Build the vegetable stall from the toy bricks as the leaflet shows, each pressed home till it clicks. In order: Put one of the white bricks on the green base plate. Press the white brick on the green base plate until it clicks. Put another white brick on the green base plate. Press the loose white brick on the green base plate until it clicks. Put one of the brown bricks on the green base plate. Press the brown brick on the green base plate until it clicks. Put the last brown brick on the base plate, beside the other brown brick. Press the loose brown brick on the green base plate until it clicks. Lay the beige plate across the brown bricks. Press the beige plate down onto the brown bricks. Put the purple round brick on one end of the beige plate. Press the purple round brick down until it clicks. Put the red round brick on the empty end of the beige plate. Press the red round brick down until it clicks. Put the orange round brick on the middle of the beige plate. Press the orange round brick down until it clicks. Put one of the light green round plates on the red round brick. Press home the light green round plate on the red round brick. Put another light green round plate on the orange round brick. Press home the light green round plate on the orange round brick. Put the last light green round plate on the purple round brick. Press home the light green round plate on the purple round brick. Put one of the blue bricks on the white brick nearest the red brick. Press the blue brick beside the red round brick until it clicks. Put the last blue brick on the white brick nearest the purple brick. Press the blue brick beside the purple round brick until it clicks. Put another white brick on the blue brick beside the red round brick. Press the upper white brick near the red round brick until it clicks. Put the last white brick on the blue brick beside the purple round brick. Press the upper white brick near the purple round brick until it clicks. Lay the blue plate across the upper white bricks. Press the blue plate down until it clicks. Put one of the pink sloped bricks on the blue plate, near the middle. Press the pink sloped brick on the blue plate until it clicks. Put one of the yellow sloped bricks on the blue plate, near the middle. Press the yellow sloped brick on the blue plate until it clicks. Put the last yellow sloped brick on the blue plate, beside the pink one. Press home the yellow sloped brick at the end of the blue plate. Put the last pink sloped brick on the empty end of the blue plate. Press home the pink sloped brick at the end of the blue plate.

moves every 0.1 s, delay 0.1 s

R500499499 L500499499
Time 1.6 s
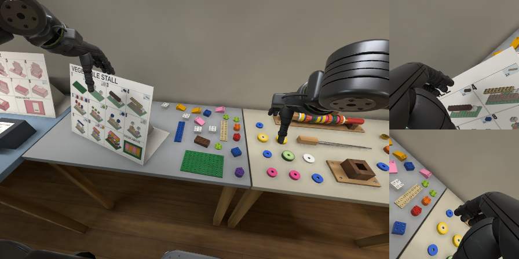C546 R553569322500600500515500599081t513490603i518589604m503590605r489590602l476588586e612513257 L435553351500600500485500401081t513510603i518411604m503410605r489410602l476412586e383528273 E509546

hold
Ri501500500r500491501l500498501
Rm501500500r500464495l502480506
R501500499i502500500m502500500r502446473l505455497
Rr502456456l506448473
Rl504466460
hold
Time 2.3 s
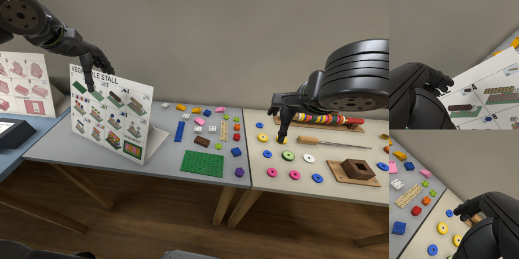C546 R553569322500600500515500599081t513490603i520589604m505590605r491534569l482535574e612513257 L435553351500600500485500401081t513510603i518411604m503410605r489410602l476412586e383528273 E509546

Rl500500487
Ri500499500r500501495l500501495
R497504504t500506501i500491501m500494500
R492511513t500511501i500486501m500488500
R485520525t500512501i500488501m500488500
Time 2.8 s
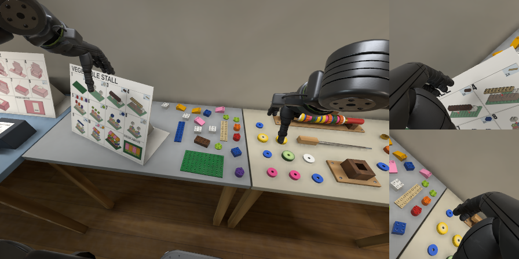C546 R553569322500600500515500599081t513491604i520586605m505588605r491534556l482533550e612513257 L435553351500600500485500401081t513510603i518411604m503410605r489410602l476412586e383528273 E509546

R479529536t500506500i500495500m500490500
R474536545501500500500t500505500i500497500m500495500
R470542551t500505500m500498500e461511555
R468545554t500516500i500492500m500494499r500500498l501500499e457516556
R466547556501501501500t500505500i500498500m500497500r500499500l501500500e454522555
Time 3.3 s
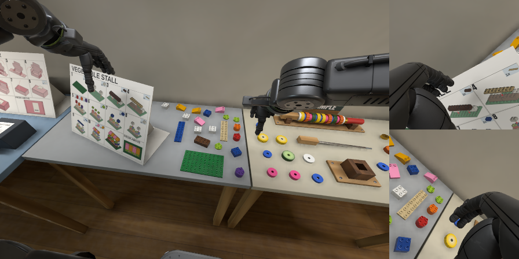C546 R545580336500600499515501599058t513503604i520574605m505575605r491534555l482533550e603514273 L435553351500600500485500401081t513510603i518411604m503410605r489410602l476412586e383528273 E509546

R466547557t500498500i500501500m501500500r500500501
R466548557m500502501r500500501l500500501
R467548556m500502500
R467549556
R470549551502500500500e455555534
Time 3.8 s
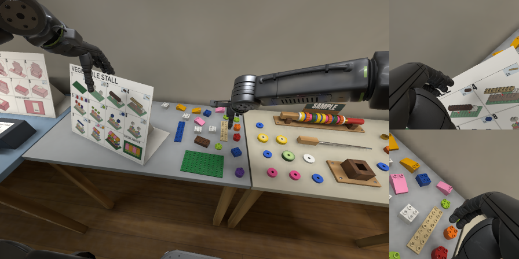C546 R532599358500600499516501599055t513506605i520573606m505573605r491534556l482533550e584525292 L435553351500600500485500401081t513510603i518411604m503410605r489410602l476412586e383528273 E509546

R474548544e462561527
R481544532e472555518
R489539519
R495528509
hold
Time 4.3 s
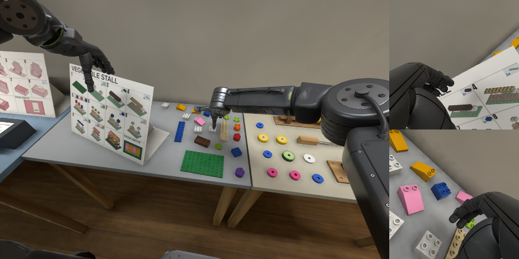C546 R522617375500600499516501599056t513505605i520573606m505574605r491534556l482533550e571545302 L435553351500600500485500401081t513510603i518411604m503410605r489410602l476412586e383528273 E509546

R500507500
hold
hold
R501500499500501500500
R501499499
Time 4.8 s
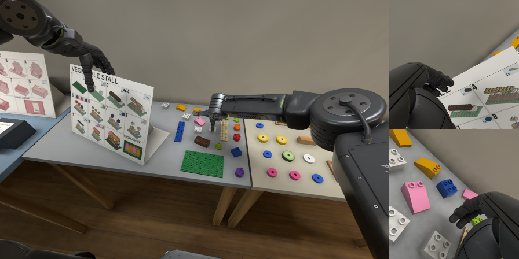C546 R522621376500600500516500599056t513505605i520573606m505574605r491534556l482533550e569549303 L435553351500600500485500401081t513510603i518411604m503410605r489410602l476412586e383528273 E509546

hold
Rm500499500
R501503499t500505500i500496500m500495500
R501511499
R501517498i500496500m500495500
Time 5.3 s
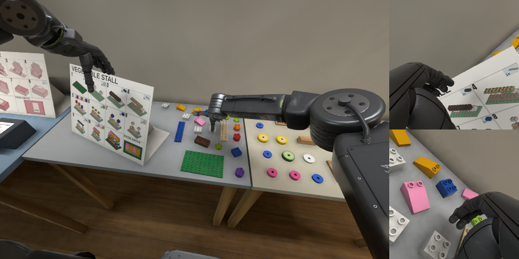C546 R522622376500600500517500599049t513508605i520570606m505570605r491534556l482533550e569550303 L435553351500600500485500401081t513510603i518411604m503410605r489410602l476412586e383528273 E509546

R500520498t500504500i500496500m500495500
R500516499t500504500i500496500m500495500e498517501 Le501499501
R501511499t500504500i500495500m500495500e500515500
R501506499t500504500i500495500m500495500e501514500
Rt500504500i500494500m500495500e500507500
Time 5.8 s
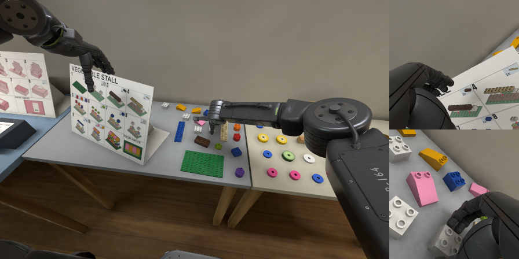C546 R522628376500600500517500599037t513514605i520564606m505563605r491534556l482533550e569555303 L435553351500600500485500401081t513510603i518411604m503410605r489410602l476412586e383528273 E509546

Rt500504500i500494500m500495500
Rt500504500i500494500m500495500
Rt500505500i500494500m500495500
Rt500501500i500499500m500499500
Rt500510498i500496499m500496499r500500499l500500499
Rt501519495i499492497m500493497r500500497l500500498
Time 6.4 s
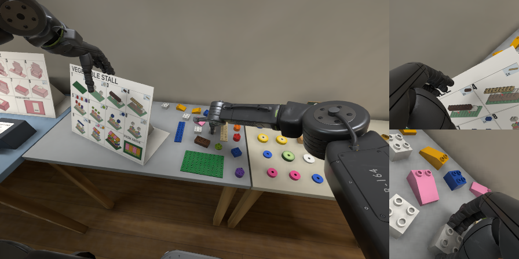C546 R522628376500600500517500599029t513516605i520558606m505558606r491534556l482533550e569556303 L435554351500600500485500401081t513510603i518411604m503410605r489410602l476412586e383528273 E509546

Rt502524493i499489497m500490496l501500498
Rl501500498
Rt502523493i498487496m499488495r500500498l501501498
R501498498r500500498
Rr500500498l500500498
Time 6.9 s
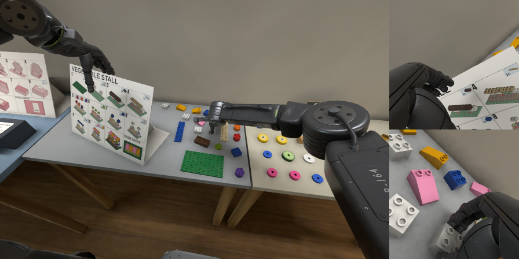C546 R522629376500600500517500599026t513519604i520557605m506557605r492534552l482533547e569556303 L435554351500600500485500401081t513510603i518411604m503410605r489410602l476412586e383528273 E509546

hold
R501499498m500489496r500500498l500500498
hold
hold
Rr500501498l500501499
R501496499
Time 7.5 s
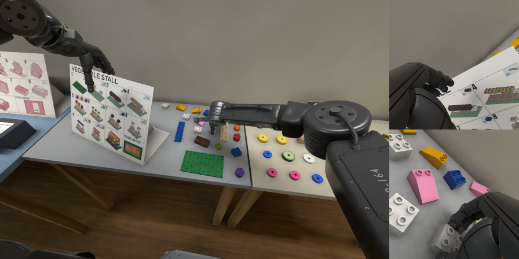C546 R522628375500600500517500599026t513518605i519557605m506557605r492534549l482534544e569556303 L435554351500600500485500401081t513510603i518411604m503410605r489410602l476412586e383528273 E509546

R501485498500499500500
R501475495500496500500
R500471484500485500500
R500473472500473500500
R500479463500462500500e542480485
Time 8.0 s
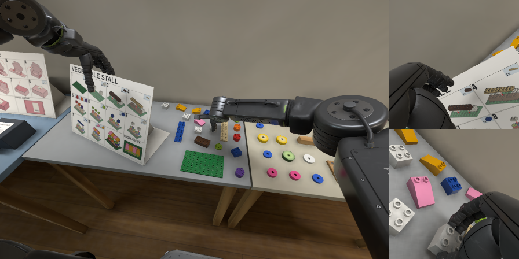C546 R522621372500600500504500600026t513518605i519557605m506557605r492535548l482535544e575550302 L435554351500600500485500401081t513510603i518411604m503410605r489410602l476412586e383528273 E509546

R500486457500455500500e544485482
R500492454500452501500e541488481
R500496452500451501500e537491481
R500498452500450501500
R500500452500450501500
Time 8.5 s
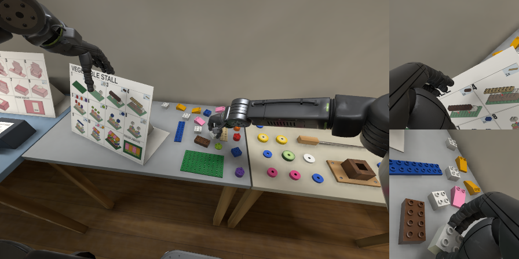C546 R521617355501600500445500584026t513518605i519557605m506557605r492535548l482535544e591545295 L435553351500600500485500401081t513510603i518411604m503410605r489410602l476412586e383528273 E509546

R499501452500450501500
R499503454500451501500
R499506457500454501500
R499510462500459501500
R500515471499470501500t503523493i499488497r500501499l500501499
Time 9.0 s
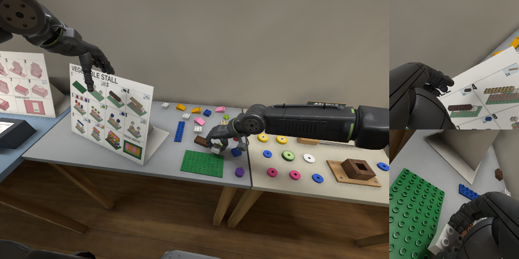C546 R521618340501600501408500540026t513519605i519557605m506557605r492535548l482535544e598548290 L435553351500600500485500401081t513510603i518411604m503410605r489410602l476412586e383528273 E509546

R500518481499481500500
R500515489499490500500
hold
hold
hold
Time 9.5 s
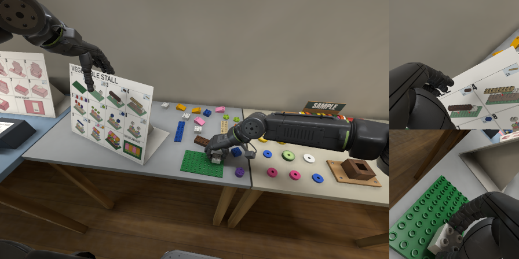C546 R521624333500600500402500518026t513519605i520557605m506557605r492536547l482536543e600556289 L435553351500600500485500401081t513510603i518411604m503410605r489410602l476412586e383528273 E509546

hold
hold
R501502500499500501500
R501504501
R500505501
R500504500
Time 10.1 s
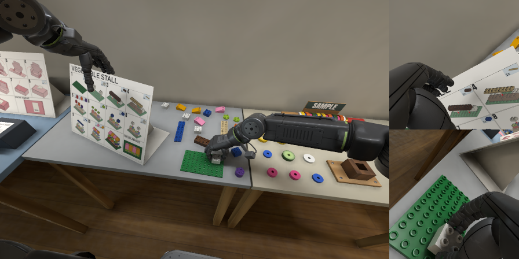C546 R521625334499600499402500518026t513519605i520557605m506557605r492536547l482536543e600557289 L435553351500600500485500401081t513510603i518411604m503410605r489410602l476412586e383528273 E509546

R500503499
R501503499e497501502
R501504499e497501502
R501504499e497502502
R501504499e499502501
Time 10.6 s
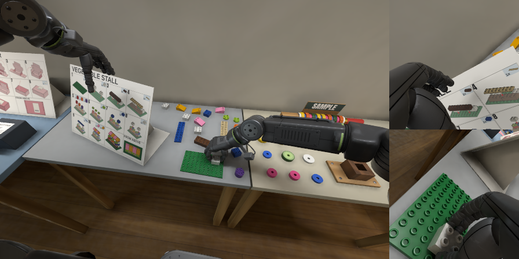C546 R521627334499600499402500518026t513519604i520557605m506557605r492536547l482536543e600558290 L435554351500600500485500401081t513510603i518411604m503410605r489410602l476412586e383528273 E509546

hold
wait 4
R501502499t501512497i499494498m499494498
R501501499t501500500i500499500m500499500
Rt500499500i500501500m500501500
R501499499t500499500i500502500m500502500
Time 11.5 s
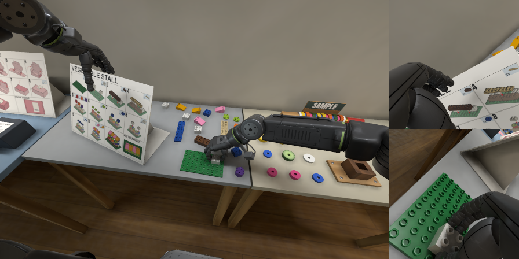C546 R521626334499600499402499518028t513517604i520558605m506558605r492536547l482536543e600557290 L435553351500600500485500401081t513510603i518411604m503410605r489410602l476412586e383527273 E509546

R501493499t500499500i500502500m500502500
R502485499t500498500i500503500m500503500 L501499498
R505479498t500494500i500508500m500507500r500500502l500498502
R509478497t500496500i500507500r500499503l500499502
R515484496i500504500r500497504l500499504
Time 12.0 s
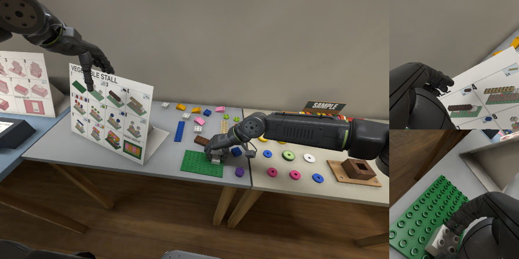C546 R521623334499600499402500518035t513514605i520562606m506562605r492535547l482535543e600555289 L435553351500600500485500401081t513510603i518411604m503410605r489410602l476412586e383527273 E509546

R520492495t499500500r500499505
R518501495l501498503
R513507496r500501504l501499503e507501494
R507510498r500500502e501502499
R503512499r500500502e500504500
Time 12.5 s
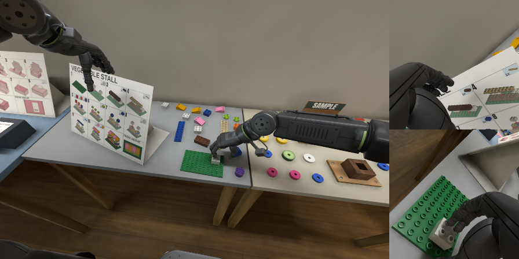C546 R527621332499600499402499518042t512512605i520566606m506567605r492534554l482533548e605555285 L435553351500600500485500401081t513510603i518411604m503410605r489410602l476412586e383527273 E509546

R501512499l500500501
R501513499
R501515499
R501517499500500499500i500502500m499502501
R501517499i500503500
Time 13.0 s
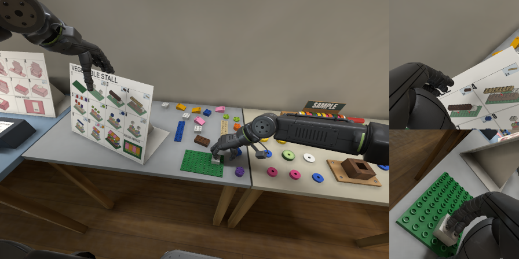C546 R528623333498600500402498518040t512512605i520564605m506565604r492534556l482533550e605556286 L435552351500600500485500401081t513510603i518411604m503410605r489410602l476412586e383527274 E509546

R502515499m499503503
R502508499i500505501m499504503
R502500500m500505504
R501492500i500505501m500505504
R501486499500500497500i500505501
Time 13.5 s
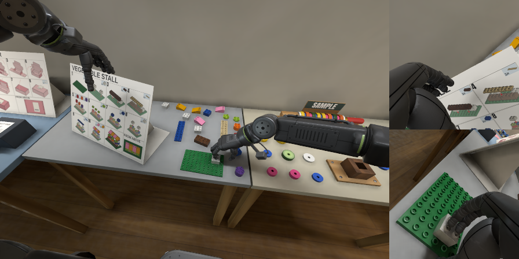C546 R528623333497600500402497518040t512512605i520565605m505565604r492534556l482533550e605556286 L435553352500600500485500401081t513510603i518411604m503410605r489410602l476412586e384527274 E509546

R500486499m499504502
R500489498i500499500m500501500
Ri500497500m500498499
Rm500497498
hold
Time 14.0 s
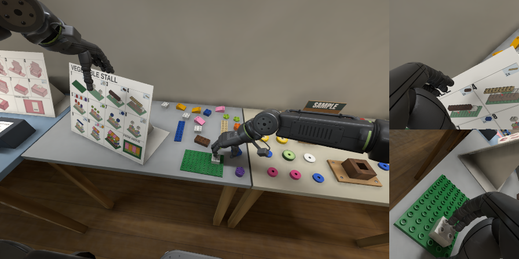C546 R528619333500600501402499518044t512512605i520568606m505569607r492534556l482533550e606554285 L435552351500600500485500401081t513510603i518411604m503410605r489410602l476412586e383527273 E509546

Rm500499499
R500497499t500497500i500503500m500503500
R501487499t500494500i500506500m500506500e501491499
R502474500
R505459502
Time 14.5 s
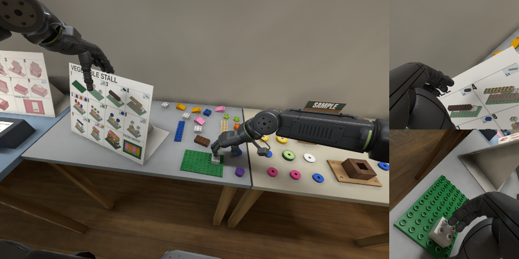C546 R528617332500600500402500518049t512509605i520571606m505570605r492534556l482533550e606552284 L435553351500600500485500401081t513510603i518411604m503410605r489410602l476412586e383527273 E509546

R511449507
R524449517500499500500
R538456527500498500500
R545472532e502497498
R547487533500498500500e500502500
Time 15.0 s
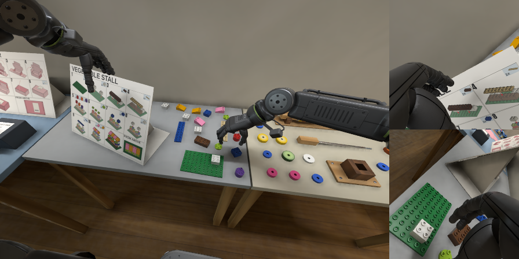C546 R536600339500600500401500517053t512506605i520573606m505572605r492534556l482533550e608548282 L435554351500600500485500401081t513510603i518411604m503410605r489410602l476412586e383528273 E509546

R539501527500498500500e497507504
R528508520e496508505
R516509511
hold
hold
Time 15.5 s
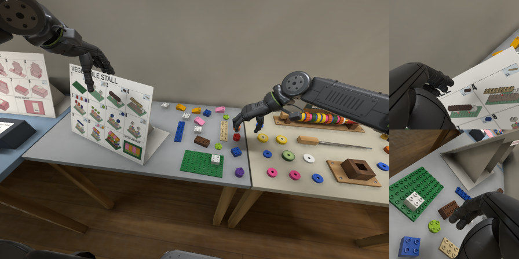C546 R548601348499600500401499515053t512506605i520573606m505572605r492534556l482533550e608550282 L435553351500600500485500401081t513510603i518411604m503410605r489410602l476412586e383528273 E509546

hold
R501500499
hold
B500501501
B504505510
B509512527
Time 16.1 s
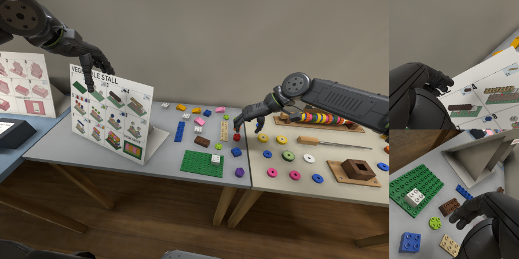C546 R548601348500600500401500515053t512506605i520573606m505572605r492534556l482533550e608550282 L435553351500600500485500401081t513510603i518411604m503410605r489410602l476412586e383528273 E509546

B515521545
B518527557
B520529561
B519527558
B516523548
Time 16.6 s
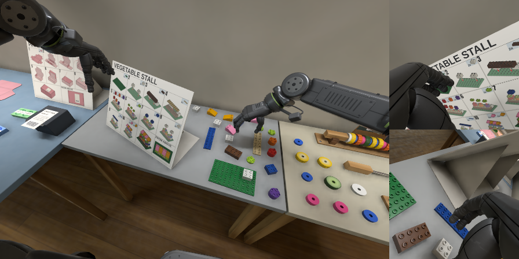C546 R549601348500600500401500515053t512506605i520573606m505572605r492534556l482533550e611550278 L435554351500600499485499401081t513510603i518411604m503410605r489410602l476412586e386528273 E509546

B510515531
B505506514
B508503513
B519506527
B531510545
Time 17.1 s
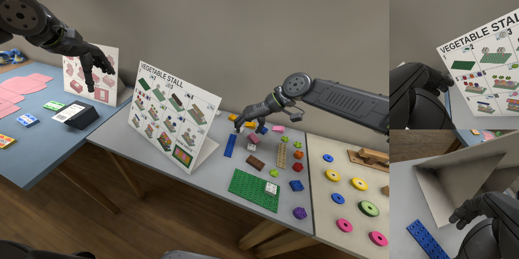C545 R548601349499600501401499515053t512506605i520573606m505572605r492534556l482533550e606550285 L435552352500600500485500401081t513510603i518411604m503410605r489410602l476412586e382528275 E509546

B540514558
B544516563
B542515559
B534512549
B523508535
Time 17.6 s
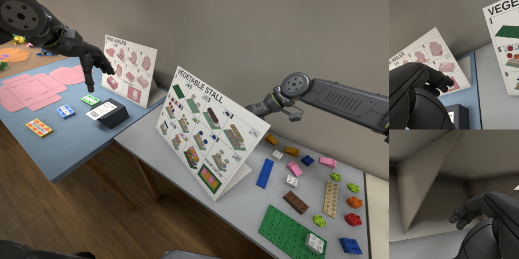C546 R549601347500600500401500515053t512506605i520573606m505572605r492534556l482533550e608549281 L435554351500600499485499401081t513510603i518411604m503410605r489410602l476412586e383528271 E509546

B510504517
hold
hold
hold
hold
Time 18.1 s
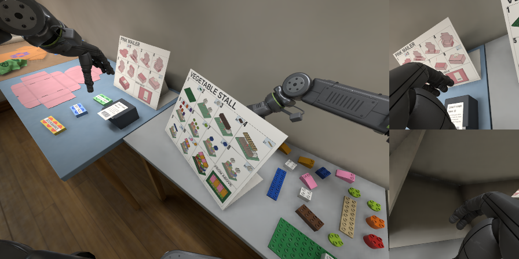C546 R549601348500600501401500515053t512506605i520573606m505572605r492534556l482533550e608550283 L435553351500600500485500401081t513510603i518411604m503410605r489410602l476412586e383528273 E509546

hold
hold
hold
hold
hold
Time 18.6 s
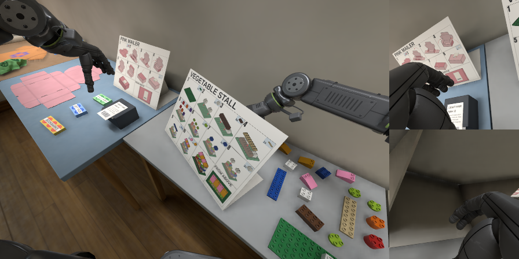C546 R548601348500600500401500515053t512506605i520573606m505572605r492534556l482533550e608550283 L435553351500600500485500401081t513510603i518411604m503410605r489410602l476412586e383528273 E509546

hold
E494501
E473503
E442506
E408510
E381513
E365514
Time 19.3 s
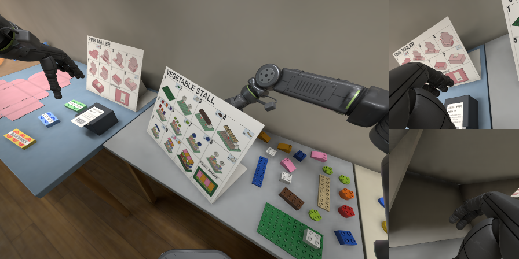C547 R517601357500600500401500490053t512506605i520573606m505572605r492534556l482533550e591549308 L407553331500600500511500401081t513510603i518411604m503410605r489410602l476412586e376527242 E494548

E365514
E379512
E407510
E443506
hold
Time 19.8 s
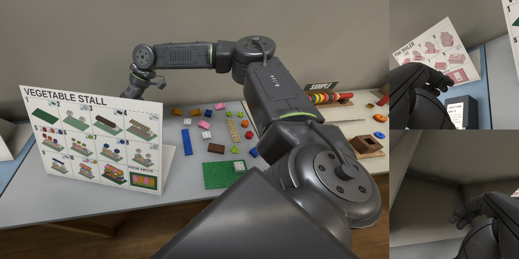C551 R444600345500600500424500435053t512506605i520573606m505572605r492534556l482533550e532548347 L367552261500600500565500424081t513510603i518411604m503410605r489410602l476412586e393526171 E459551

hold
hold
hold
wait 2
R502503509500507500500t500499500i500501500m500501500
R504508521500515500500
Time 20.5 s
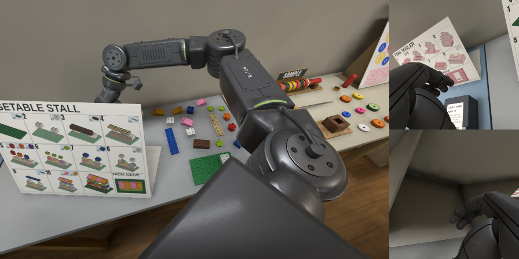C552 R433599339500600500431500428053t512506605i520573606m505572605r492534556l482533550e521548350 L365552248500600500572500431081t513510603i518411604m503410605r489410602l476412586e399526161 E454552

R506514535500525500500
R508518546500533500500
R509522554500539500500e517502502
R510526559500543500500e514502502
R509528557501542501500e509500501
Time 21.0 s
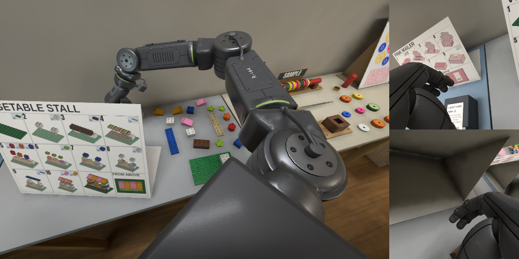C552 R435606354500600500409500459055t512505605i520573606m505573605r492534556l482533550e527549350 L365552248500600500572500431081t513510603i518411604m503410605r489410602l476412586e399526161 E454552

R508530551501537501500
R506530536501526501500
R504527522501516500500
R502519510
hold
